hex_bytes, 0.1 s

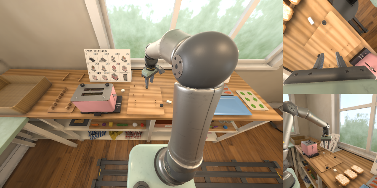R 56 459 487, 0 100 0, -71 0 -71, 38. Base. Camera 1481, 0 77 64, 100 0 0

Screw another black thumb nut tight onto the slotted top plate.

7D27C284C7FF80464AA7A800800800
